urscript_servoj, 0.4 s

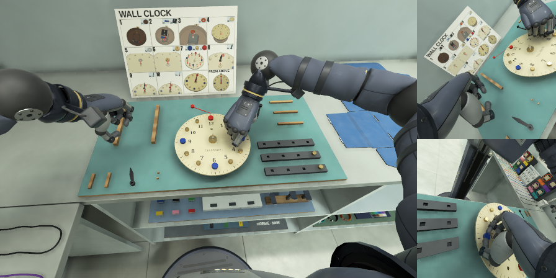R joints 82 42 -91 91 121 -84 -93, 453 -154 44, 0 0 -100, -74 67 0, 4, tips 18 33 106, 18 59 107, 6 45 63, -10 43 56, -22 42 51. L joints 77 62 -71 131 67 -71 42, 454 167 140, 0 0 -100, -88 48 0, 11, tips 17 -29 107, 18 -65 108, 7 -44 74, -10 -41 66, -21 -39 60. Torso joints 674. Camera 121 -10 517, 59 -8 -80, -13 -99 0
servoj([1.4256, 0.7374, -1.5920, 1.5866, 2.1089, -1.4677, -1.6261]) # right
rq_move(244) # right
set_thumb([0.018, 0.033, 0.106]) # right
set_index([0.018, 0.059, 0.107]) # right
set_middle([0.006, 0.045, 0.063]) # right
set_ring([-0.010, 0.043, 0.056]) # right
set_little([-0.022, 0.042, 0.051]) # right
servoj([1.3404, 1.0789, -1.2318, 2.2886, 1.1624, -1.2455, 0.7248]) # left
rq_move(227) # left
set_thumb([0.017, -0.029, 0.107]) # left
set_index([0.018, -0.065, 0.108]) # left
set_middle([0.007, -0.044, 0.074]) # left
set_ring([-0.010, -0.041, 0.066]) # left
set_little([-0.021, -0.039, 0.060]) # left
set_torso([0.674])

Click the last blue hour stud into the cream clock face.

servoj([1.4151, 0.7371, -1.5970, 1.5823, 2.1032, -1.4631, -1.6350]) # right
rq_move(255) # right
set_thumb([0.019, 0.046, 0.099]) # right
set_index([0.021, 0.046, 0.100]) # right
set_ring([-0.011, 0.043, 0.055]) # right
set_little([-0.021, 0.042, 0.051]) # right
servoj([1.3425, 1.0750, -1.2317, 2.2868, 1.1634, -1.2489, 0.7259]) # left
rq_move(226) # left
set_thumb([0.018, -0.029, 0.107]) # left
set_ring([-0.010, -0.040, 0.066]) # left
